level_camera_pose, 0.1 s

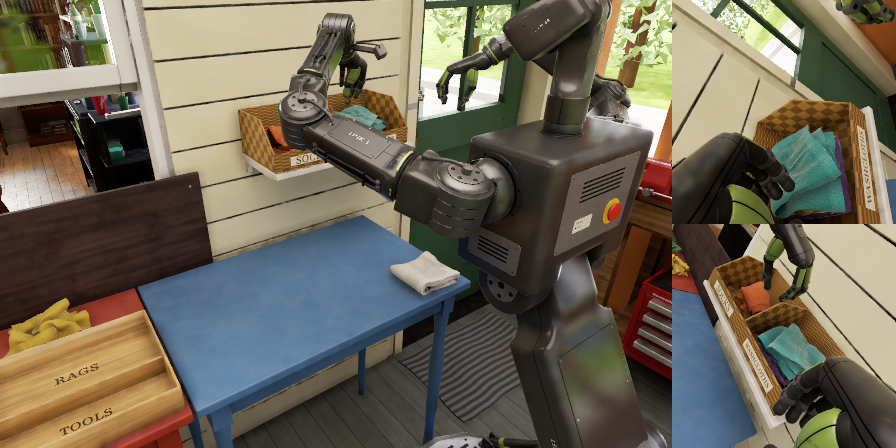R 308 285 1245, -20 98 4, -94 -20 28, 28, tips 15 25 124, 21 68 125, 4 68 125, -12 68 121, -27 70 109. L 36 263 1230, -14 96 25, -45 16 -88, 26, tips 15 -26 124, 21 -67 125, 4 -68 125, -12 -68 122, -28 -70 109. Base. Camera 1536, -1 46 89, 100 2 0
R577571561480598504406480528028t500500500i500500500m500500500r500500500l500500500 L509566558486596525455516412026t500500500i500500500m500500500r500500500l500500500 B500500500

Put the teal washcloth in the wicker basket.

R581573562480598504405480525028m500501500 L512569564484595525452515414026m500500499
